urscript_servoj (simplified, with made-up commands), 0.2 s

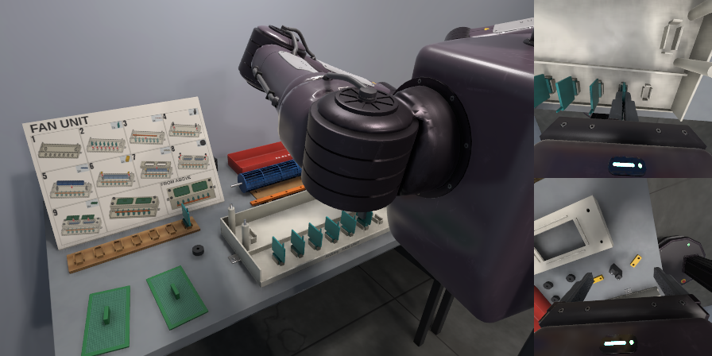R joints 122 53 -133 101 -70 15 -133, 484 -318 130, 0 0 -100, -100 5 0, 110. L joints 96 -1 -113 91 -67 6 12, 401 -63 43, -1 0 -100, 17 -98 0, 3. Torso joints 700. Base. Camera -198 417 569, 81 -30 -51, -34 -94 1
right: servoj([2.1233, 0.9203, -2.3219, 1.7601, -1.2213, 0.2600, -2.3246])
right: rq_move(0)
left: servoj([1.6773, -0.0178, -1.9705, 1.5858, -1.1695, 0.1052, 0.2071])
left: rq_move(248)
set_torso([0.700])
set_base([0.000, 0.000, 0.0000])

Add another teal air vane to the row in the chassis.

right: servoj([2.1231, 0.9206, -2.3221, 1.7592, -1.2210, 0.2604, -2.3257])
left: servoj([1.6643, -0.0193, -1.9786, 1.5799, -1.1584, 0.0943, 0.2020])
left: rq_move(255)
set_base([0.000, 0.000, 0.0001])
